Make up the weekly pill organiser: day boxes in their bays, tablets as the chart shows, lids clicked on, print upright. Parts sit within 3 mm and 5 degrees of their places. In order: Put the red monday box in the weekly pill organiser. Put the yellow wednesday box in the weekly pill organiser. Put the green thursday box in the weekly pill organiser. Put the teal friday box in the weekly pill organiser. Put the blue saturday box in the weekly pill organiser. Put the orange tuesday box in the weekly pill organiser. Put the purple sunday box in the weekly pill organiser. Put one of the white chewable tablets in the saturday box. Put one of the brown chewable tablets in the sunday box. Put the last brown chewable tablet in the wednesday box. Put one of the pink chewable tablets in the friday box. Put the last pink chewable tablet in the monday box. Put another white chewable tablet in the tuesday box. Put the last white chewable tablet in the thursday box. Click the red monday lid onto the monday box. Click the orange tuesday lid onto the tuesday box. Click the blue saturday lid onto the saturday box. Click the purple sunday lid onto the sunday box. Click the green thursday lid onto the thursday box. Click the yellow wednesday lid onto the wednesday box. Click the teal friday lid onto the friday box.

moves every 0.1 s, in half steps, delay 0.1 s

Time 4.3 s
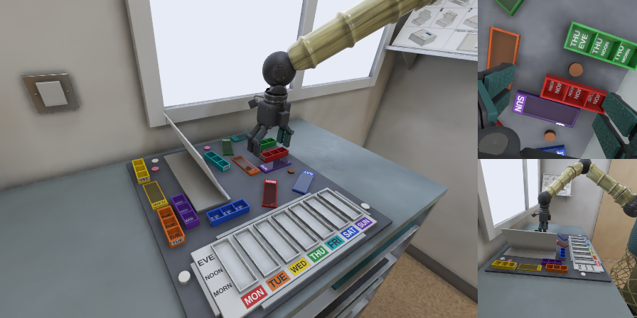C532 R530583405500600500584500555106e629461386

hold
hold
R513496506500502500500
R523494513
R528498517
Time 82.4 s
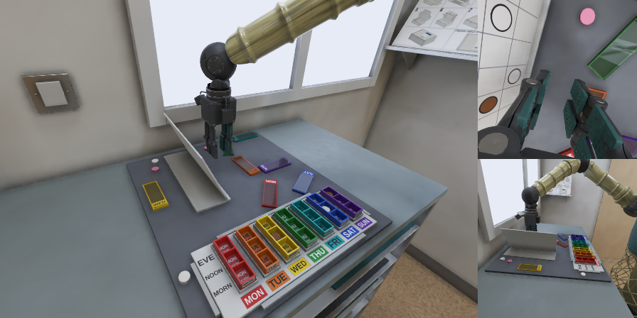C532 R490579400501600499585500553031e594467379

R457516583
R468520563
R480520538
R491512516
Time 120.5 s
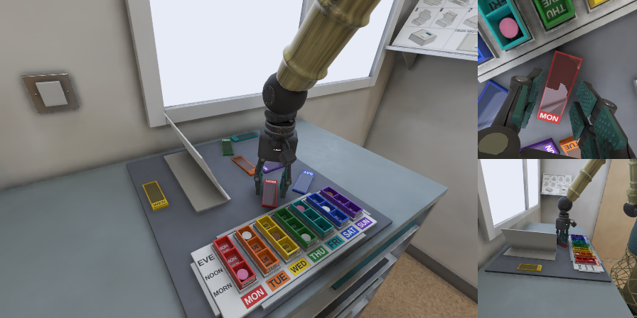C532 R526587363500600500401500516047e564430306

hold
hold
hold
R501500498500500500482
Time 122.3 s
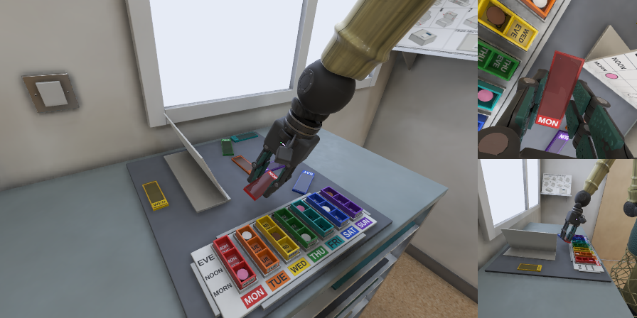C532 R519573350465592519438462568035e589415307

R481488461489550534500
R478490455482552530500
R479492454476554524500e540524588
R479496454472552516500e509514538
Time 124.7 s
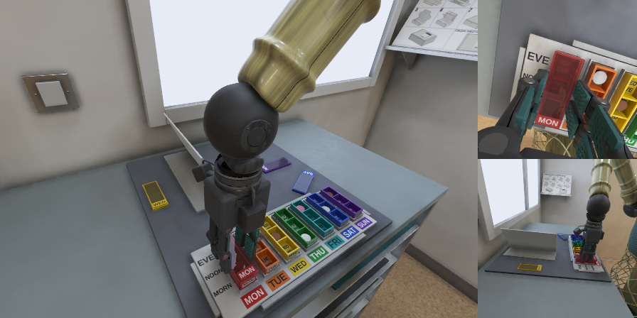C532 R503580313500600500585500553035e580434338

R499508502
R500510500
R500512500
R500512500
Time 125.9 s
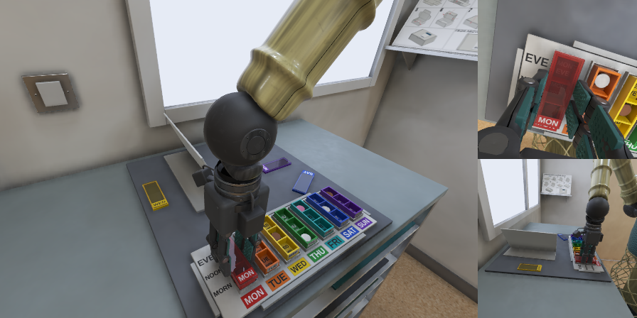C532 R503583313500600500585500553035e578435337

hold
R500500500
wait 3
R500500500500500500510
R500500500500500500505
hold
hold
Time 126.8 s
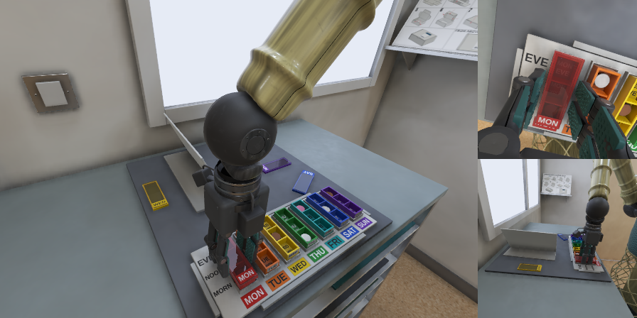C532 R503583313500600500585500553042e578435337

hold
hold
R500486500
R503476499
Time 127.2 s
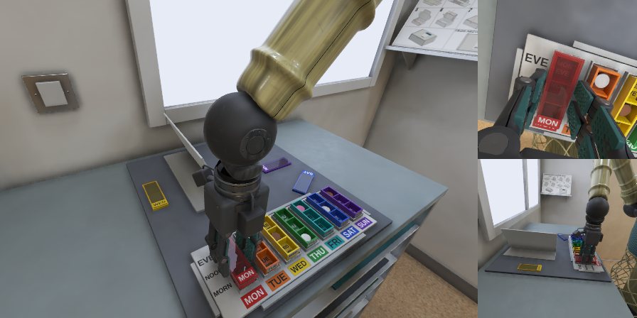C532 R503582313500600500585500553040e579434337

R503482499
hold
hold
hold
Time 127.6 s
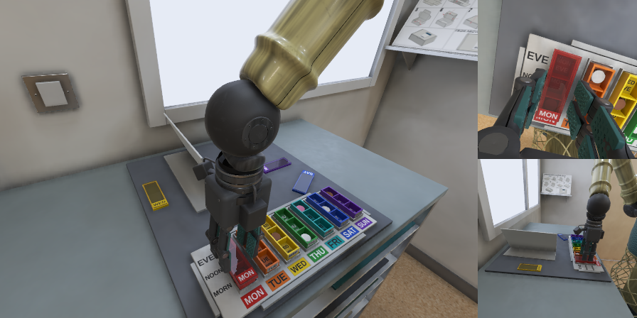C532 R503580313500600500585500553040e580433337

R500498500
R501494511500494500540
R503488530501482498540
R507486559501466498540
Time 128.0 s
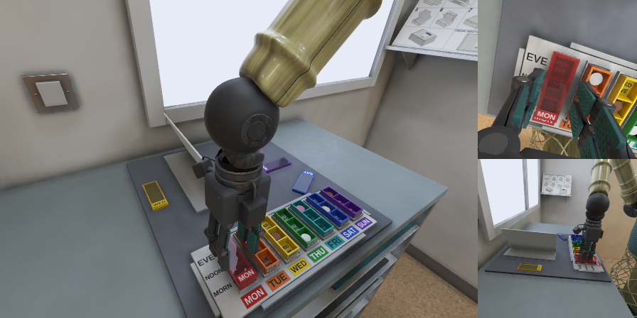C532 R503578316500600500582500558066e582434340

R508486588500452500540e554532590
R509492605500442500526e564546604
R511496612500438500500e563552599
R510498610502436501500e562552589
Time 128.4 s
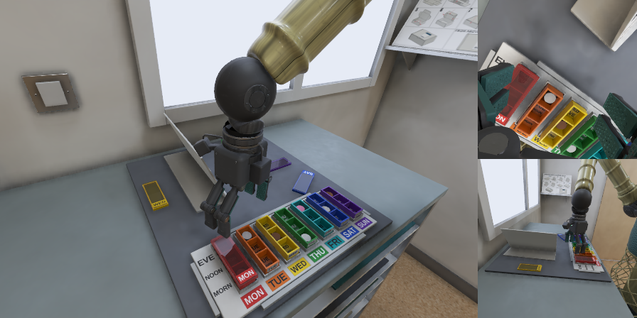C532 R506576337500600499551500586108e595443361

R510500610502436501500
R510504610502436501500
R509506612502438501500e551556564
R510508610502438501500e550560562
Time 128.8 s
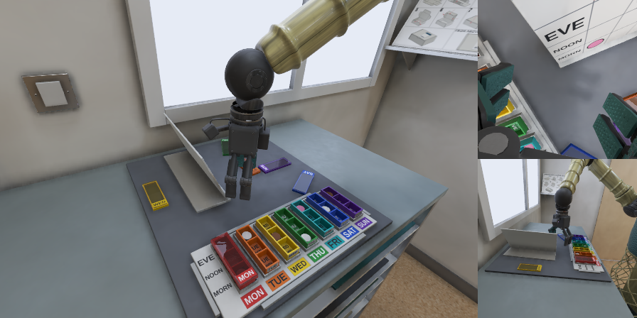C532 R508577362500600500505500600108e608455377

R510512608502438501500e544558554
R508516607502438501500e536558545
R508524607502438501500e529558541
R506530588502450501500e520550531
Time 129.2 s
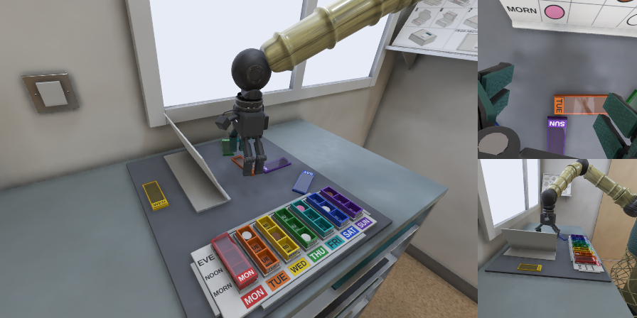C532 R511581385500600500459500591108e617469388

R505534558502466501500e508540521
R502528528502482501500
R500512508
R498500499502498501500
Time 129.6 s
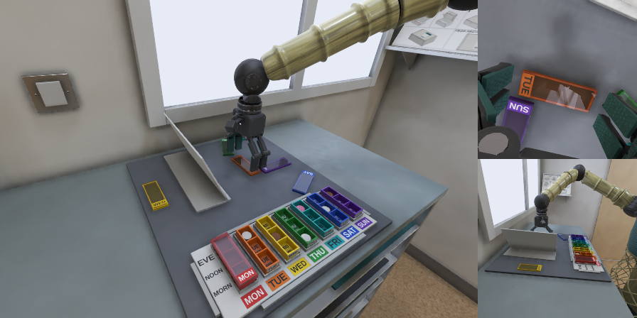C532 R511586394500600500445500583108e618475391

hold
hold
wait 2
R499500497
R499500497
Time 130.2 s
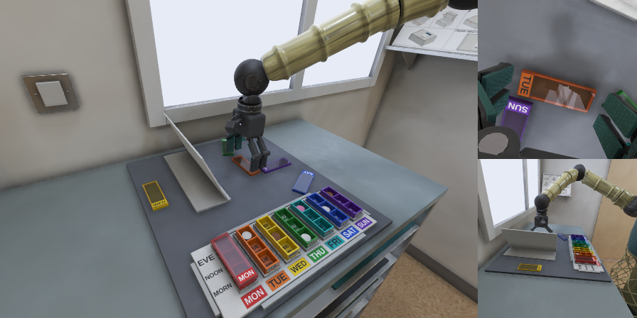C532 R511586394500600500444500583108e618474391

hold
hold
R500510500
R500522500
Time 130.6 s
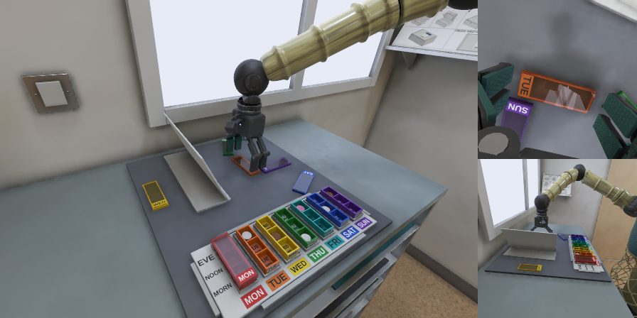C532 R511587394499600500444499583108e618475391

R500526500
R499520497
R499510497
hold
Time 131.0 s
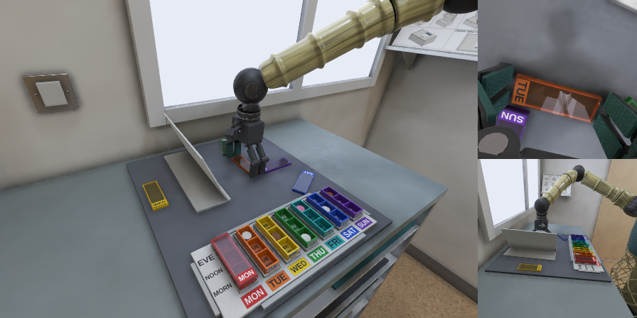C532 R511592394500600500444500583108e616476392

hold
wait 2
R500498500501500498484
hold
R501500498500500500500
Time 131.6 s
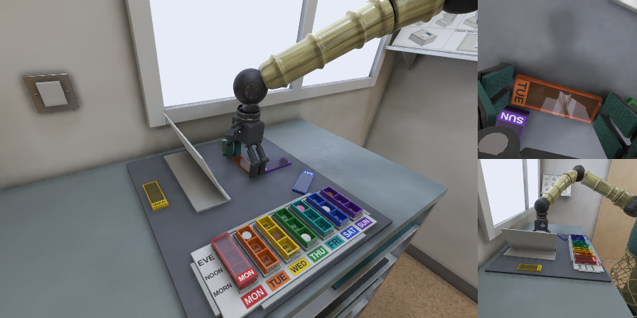C532 R511591394500600500444500583101e616476391

hold
hold
hold
R499482491
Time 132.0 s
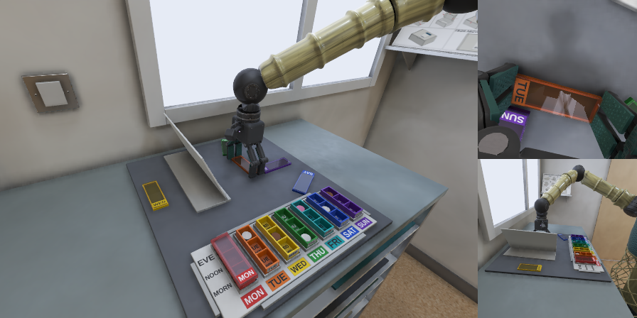C532 R511591394500600500444500583101e616476391

R500462479e512482495
R502456446e509474490
R503464415500502500500e499466483
R503474398e488462477
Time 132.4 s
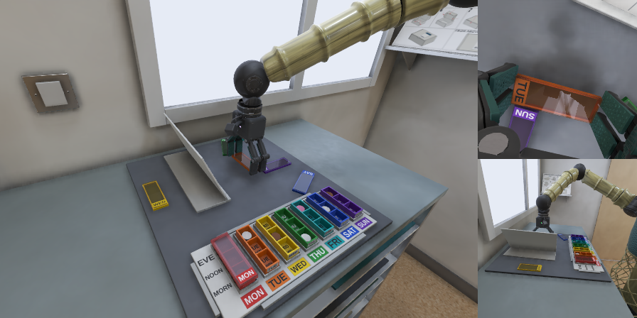C532 R511585386500600501445499583101e617470389

R502480392e482466478
R502486392498502499500
R504490392
R504494392e470474474
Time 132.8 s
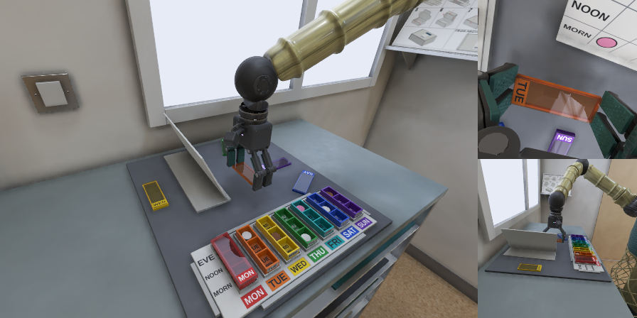C532 R512581363500600501446499584101e613462383

R503496390e465476472
R502498392498502499500e460474469
R502500392e456474465
R504504392e453478464
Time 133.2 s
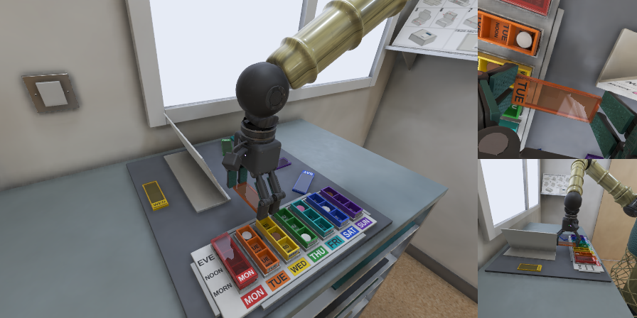C532 R512580339500600501447499585101e604456376

R504506399e451480462
R502512425498502499500e459490470
R500518452e468500482
R500514479e483504495
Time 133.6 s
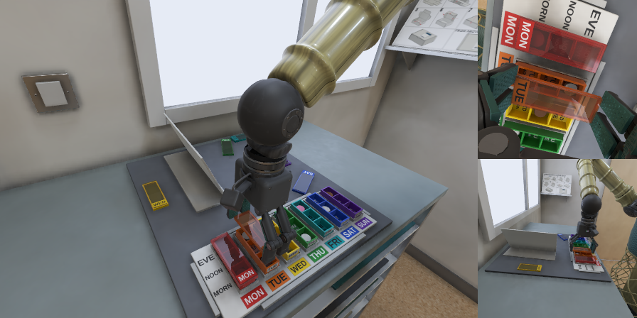C532 R513582320500600501448499585101e595453369

Re496504501
hold
hold
hold
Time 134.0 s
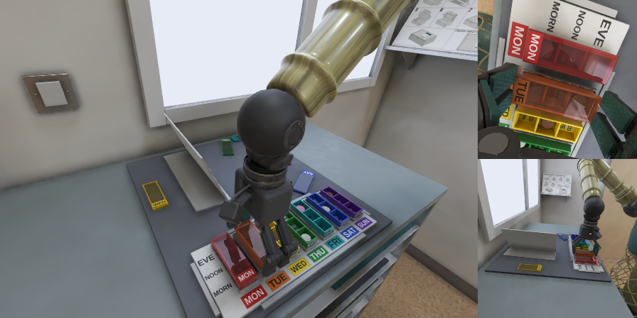C532 R513583319500600500448500585101e594453369

R500502500
R500504500
R500508500
R500510500
R501512498
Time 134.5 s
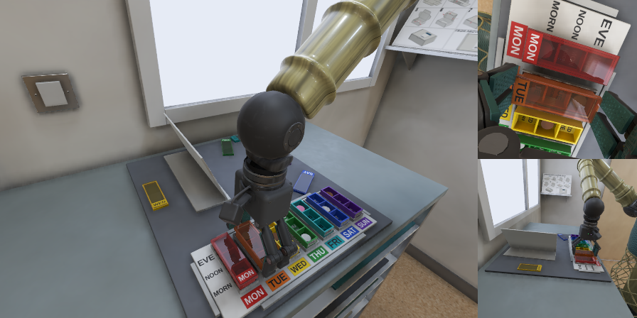C532 R513585319500600500448500585101e593454369

R501510498
R500510500
R500516500
R500520500
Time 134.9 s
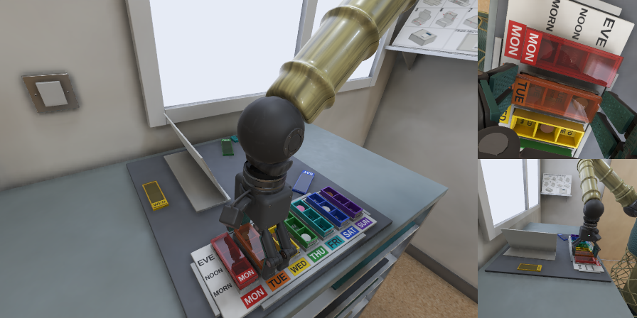C532 R513586319500600500448500585101e592454369

R501522498
R498500499500500500500
R500500500
hold
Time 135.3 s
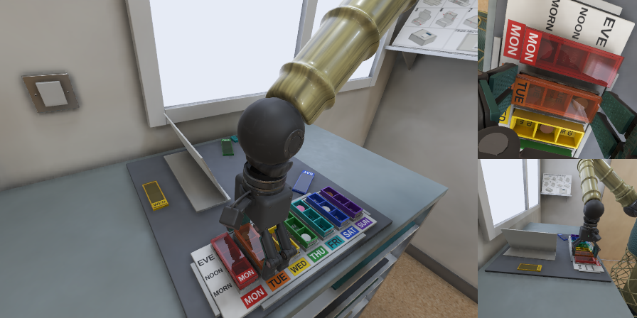C532 R513586319500600501448499585101e592453368

hold
hold
hold
R500502500500500500511
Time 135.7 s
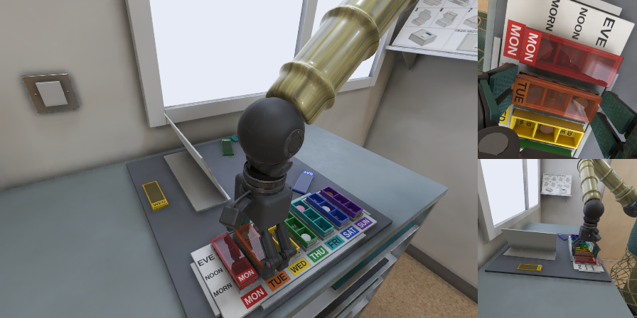C532 R513586319500600501448499585101e592453368

hold
R501500498
hold
hold
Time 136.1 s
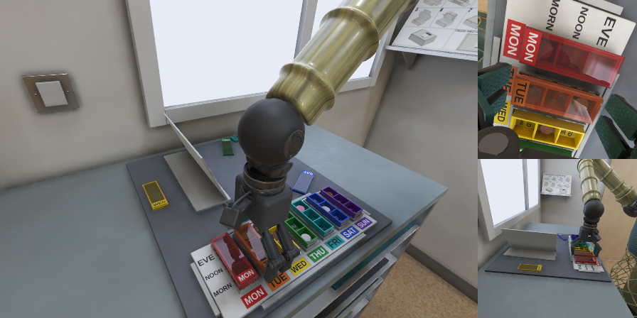C532 R513586319500600501448499585112e592453368

hold
hold
hold
R499500502
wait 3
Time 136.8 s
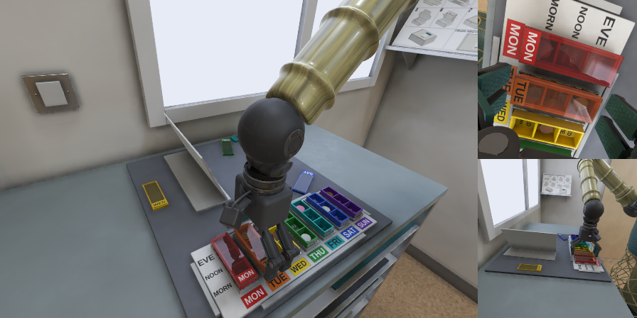C532 R513586319500600500448499585112e592453368

R501474498
R501454498
R501464498
hold
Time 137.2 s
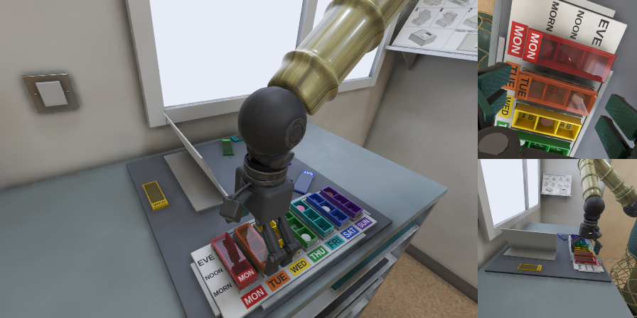C532 R513580319499600501448499585112e596450368

hold
hold
R512490516498494499460e523508520
R527482536498490499460e549510532
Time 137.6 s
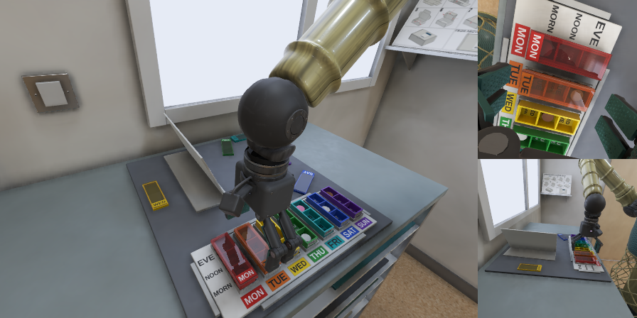C532 R513579319500600500447500585112e598451369

R543484564500486500460e571512541
R552490581500480500460e588516546
R558492589500478500470e598522549
R562496591503478499500e601526546
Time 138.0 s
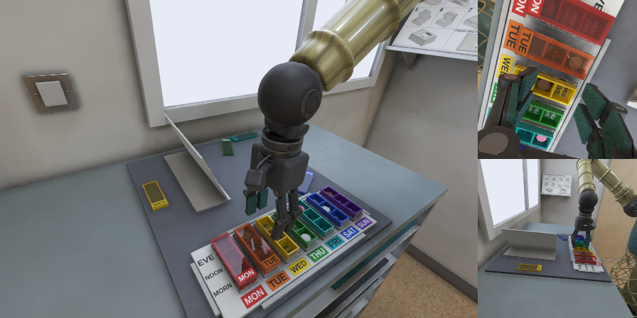C532 R523576334500600499437500577057e616454379

R562500591503476499500e598530541
R560502590501476498500e597532537
R559504592500478500500e597534532
R561508592502478501500e597536526
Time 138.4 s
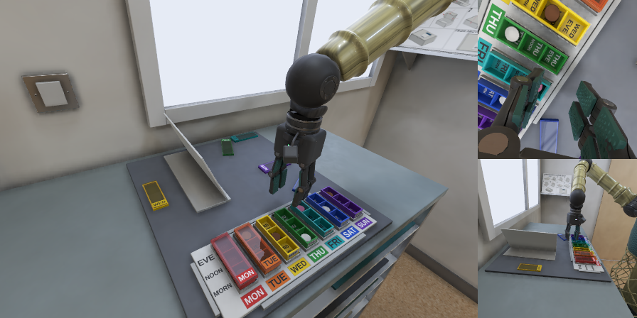C532 R537577353500600499424500565046e639462388

R560514590503478499500e591540524
R555520584503478499500e579542521
R540524565503484499500e556534515
R527526540501490498500e531524510
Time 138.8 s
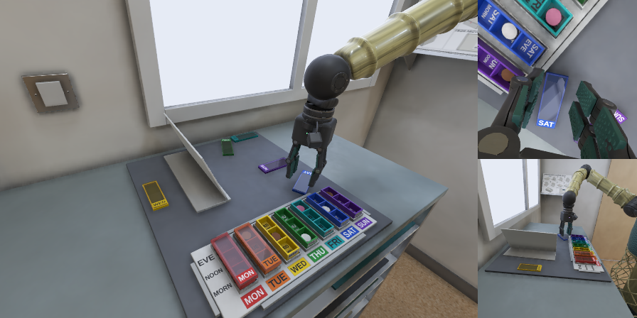C532 R549580372500600500415500552046e656471392

R512518516
hold
R498498499
R500498500
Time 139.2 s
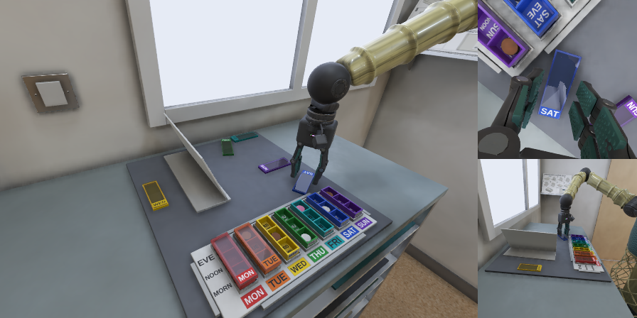C532 R552583375500600499413501549046e657472393

R500502500
R498510499
R499520497502498501500
R499522497
